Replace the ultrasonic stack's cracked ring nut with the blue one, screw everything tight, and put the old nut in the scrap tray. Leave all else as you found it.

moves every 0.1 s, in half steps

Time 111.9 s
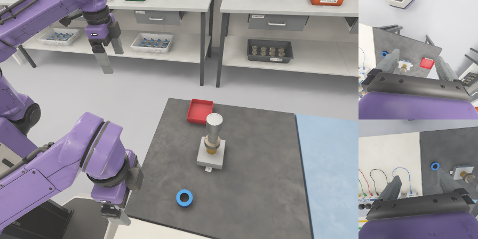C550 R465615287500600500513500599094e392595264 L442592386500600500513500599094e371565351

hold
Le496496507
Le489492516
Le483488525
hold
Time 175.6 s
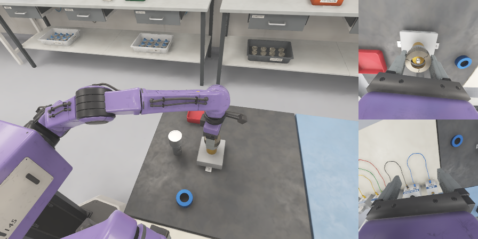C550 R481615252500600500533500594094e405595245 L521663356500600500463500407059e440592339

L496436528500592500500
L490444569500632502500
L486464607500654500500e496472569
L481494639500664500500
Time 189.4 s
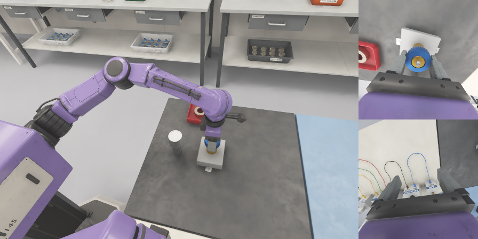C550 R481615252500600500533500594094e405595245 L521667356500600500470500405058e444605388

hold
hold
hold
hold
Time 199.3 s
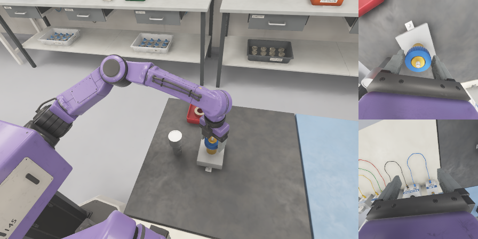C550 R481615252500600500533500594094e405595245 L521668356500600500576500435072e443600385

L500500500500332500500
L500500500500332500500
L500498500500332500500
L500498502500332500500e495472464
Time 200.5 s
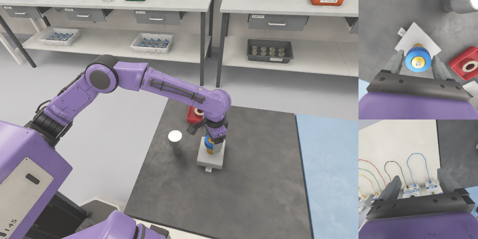C550 R481615252500600500533500594094e405595245 L521668356500600500460500592072e441588366

L500500500500332500500
L500498500500332500500
L500498500500332500500
L500498500500332500500
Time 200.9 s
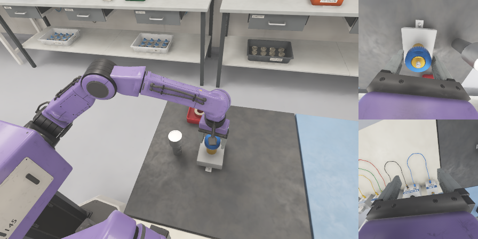C550 R481615252500600500533500594094e405596245 L521668356500600500403500526072e441588358

L500500500500332500500
L500500500500332500500
L500500498500340500500
L500500500500382500500
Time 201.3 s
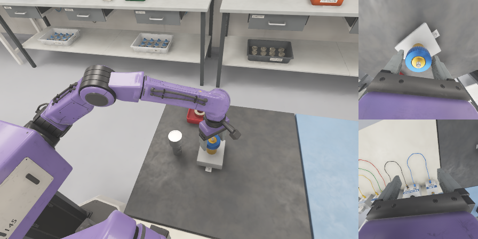C550 R481615252500600500533500594094e405596245 L521668356500600500419499441072e441588352

L500498500500430500500
L500498500
hold
hold
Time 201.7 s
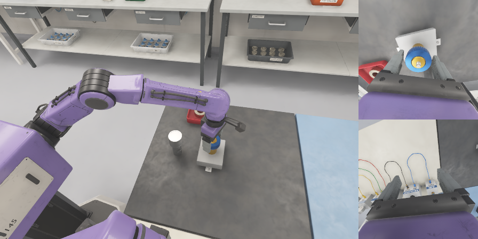C550 R481615252500600500533500594094e405596245 L521668356500600499440499420072e441588350

hold
L500500500500500500460
L500500500500500500460
L500500500500500500460
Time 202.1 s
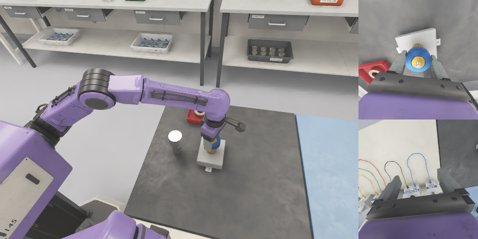C550 R481615252500600500533500594094e405596245 L521668356500600499441499420058e441588350

L500500500502500498490
L500500500500508498490
L500500500500550500490
L500500500500598498500
L500500500500638498500
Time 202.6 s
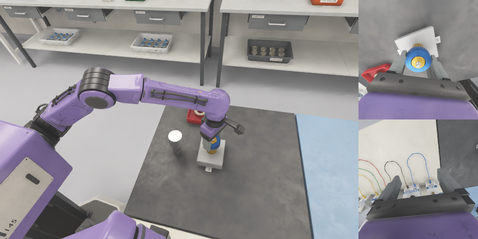C550 R481615252500600500533500594094e405596245 L521668356500600500426499433058e441588351

L500500500500658498500
L500500500500664498500e500494547
L500500500500668498500
L500500500500668498500
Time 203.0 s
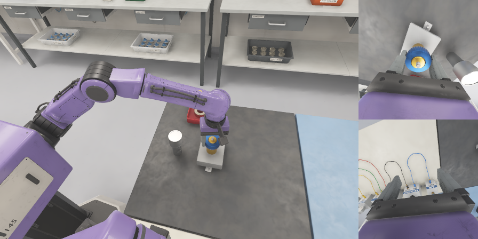C550 R481615252500600500533500594094e405595245 L521668356500600500400500500058e441588357

L500500500500670500500
L500500500498670500500
L500500500498668500500
L500500500498668500500
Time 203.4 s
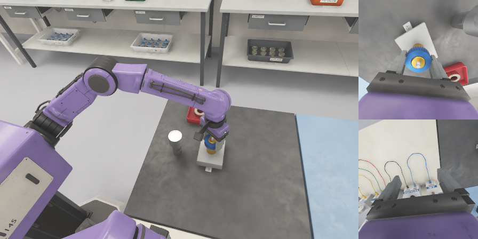C550 R481615252500600500533500594094e405595244 L521668356500600501447499585058e441588365

L500500500498668500500
L500500500498668500500e503518554
L500500500498668500500
L500500500500668500500
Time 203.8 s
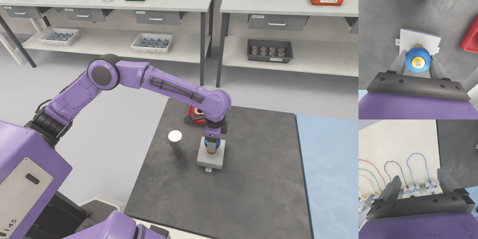C550 R481615252500600500533500594094e405595244 L521668356500600500533499594058e441590372

L500500500500670502500
L500500500500670502500
L500500500500670502500e505534544
L500500500500668500500
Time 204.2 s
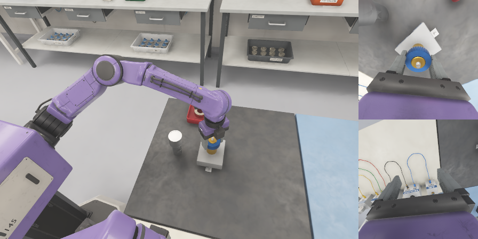C550 R481615252500600500533500594094e405595244 L521668356500600500595500533058e442594379

L500500500500668502500
L500500500500668500500
L500500500500668502500
L500502500500668500500
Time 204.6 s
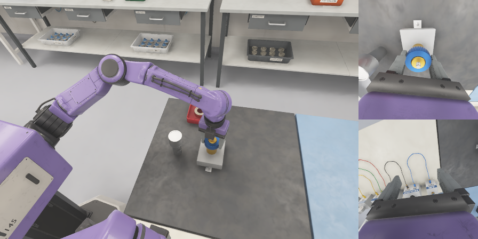C550 R481615252500600500533500594094e405595245 L521668356500600500585500447058e443599384

L500502500500668500500
L500502500500670500500e505536524
L500502500500668500500
L500500500500658500500
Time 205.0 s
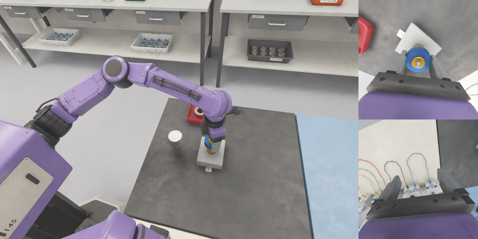C550 R481615252500600500533500594094e405596245 L521668356500600500511500401058e444604388

L500500500500642500500
L500500500500622500500
L500500500500604500500
L500500500500584500500
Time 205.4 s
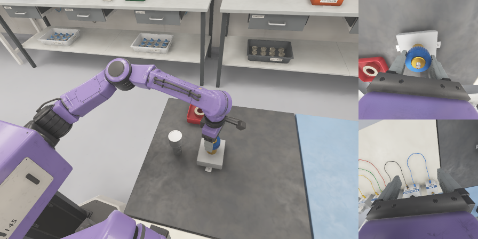C550 R481615252500600500533500594094e405596245 L521668356500600500445500417058e444607389

L500500500500566500500
L500500500500546500500
hold
hold
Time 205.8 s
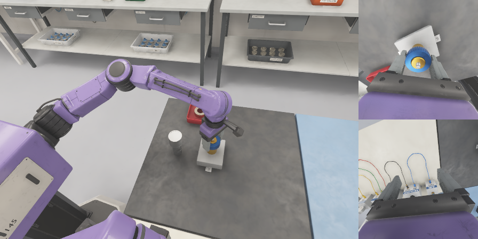C550 R481615252500600500533500594094e405596245 L521668356500600500425500434059e444608390

hold
hold
hold
L500500500500504500521
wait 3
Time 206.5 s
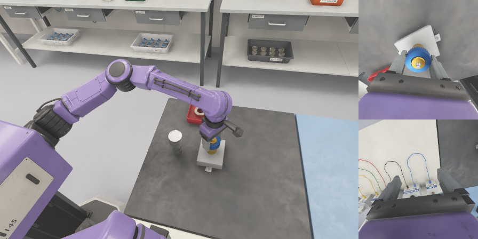C550 R481615252500600500533500594094e405596245 L521668356500600500424500435059e444608390

hold
hold
hold
hold
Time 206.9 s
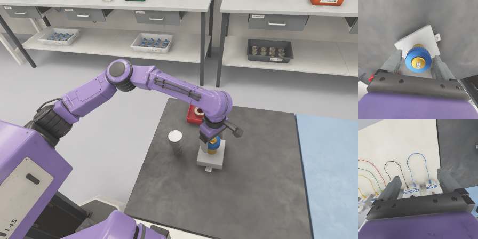C550 R481615252500600500533500594094e405596245 L521668356500600500423500436080e444608390

L498484500500486500510
L498456500500460500500e496484497
L489428502500424500500
L473412503500390500500
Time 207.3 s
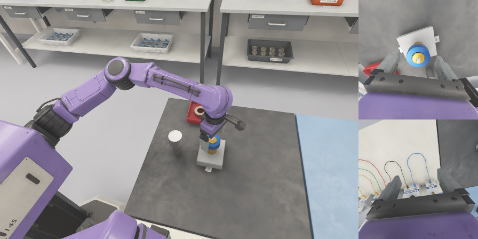C550 R481615252500600500533500594094e405595245 L520662356500600500440500420090e444606390

L446420505500366500500
L418444510500354500500
L395470513500348500500
L382492516500346502500e419464577
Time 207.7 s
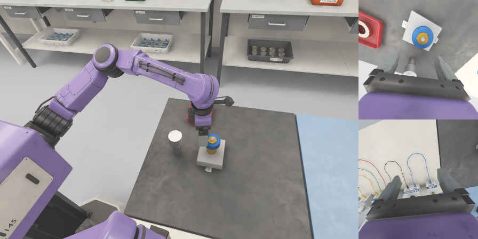C550 R481615252500600500533500594094e405595244 L509653357501600500511500401090e436597396

L378506516500346502500
L381514514500346502500
L394516511499364504500
L412514508499394504500
